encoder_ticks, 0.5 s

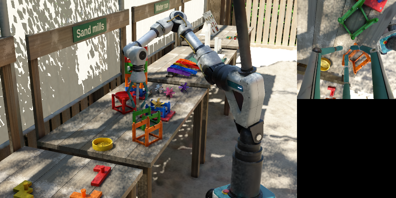R joints 3 131 -1 111 -54 64 73, 488 -362 155, 2 1 -100, -54 84 0, 30, tips 0 -21 199, 19 11 199, -18 11 199. Torso joints 172. Base. Camera 1299 1402 903, -42 -84 -34, -90 44 0
2085,3537,2037,3306,1429,2780,2883,30,0,-21,199,19,11,199,-18,11,199,172,0,0,2048

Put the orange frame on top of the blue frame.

2086,3534,2034,3304,1427,2781,2880,30,0,-21,199,19,11,199,-18,10,199,172,27,21,2038
